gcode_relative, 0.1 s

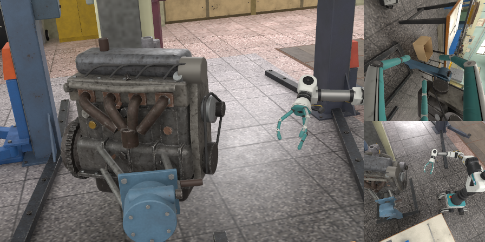R 488 -287 806, 26 81 -52, 52 33 79, 92, tips 0 -52 200, 46 27 200, -46 27 200. Camera 668 1348 1606, 15 -91 -40, -99 -14 -7

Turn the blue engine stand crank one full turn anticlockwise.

G91 G1 X12.6 Y21.1 Z2.1 A5.7 B4.4 C-4.5 S72.0
M100 (thumb) 0.0 3.7 0.0
M100 (index) -3.2 -1.8 0.0
M100 (middle) 3.2 -1.8 0.0
